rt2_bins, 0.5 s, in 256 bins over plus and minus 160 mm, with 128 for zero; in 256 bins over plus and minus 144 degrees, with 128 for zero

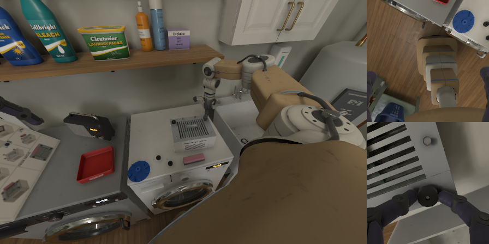R 384 -570 128, 0 0 -100, 54 -84 0, 24, tips 0 -21 146, 0 20 147. L 398 95 486, 0 0 -100, 0 -100 0, 126, tips 0 75 146, 0 -74 147. Base. Head -45 44. Camera 74 -62 645, 51 -51 -70, -71 -71 0

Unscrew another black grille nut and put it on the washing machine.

0 128 128 128 128 128 167 245 128 138 123 128 111 120 128 128 128 128 128 128 0 128 128 128 128 128 128 128 128 128 128 128
